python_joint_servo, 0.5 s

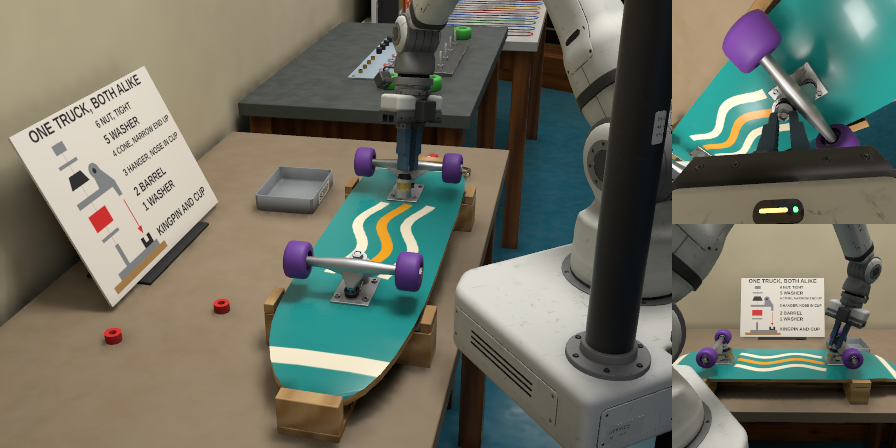R joints -2 36 103 13 53 -23, 556 53 957, -19 17 -97, 25 -94 -22, 13. Torso joints 553. Base. Camera -651 718 1489, 83 -36 -43, -41 -91 -3
arm.servo_j([-0.027, 0.628, 1.790, 0.223, 0.928, -0.396])
arm.gripper.move(0.013)
torso.move(0.553)
base.move(0.000, 0.000, 0.000)

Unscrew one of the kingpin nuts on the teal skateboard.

arm.servo_j([-0.029, 0.627, 1.792, 0.218, 0.923, -0.468])
arm.gripper.move(0.028)
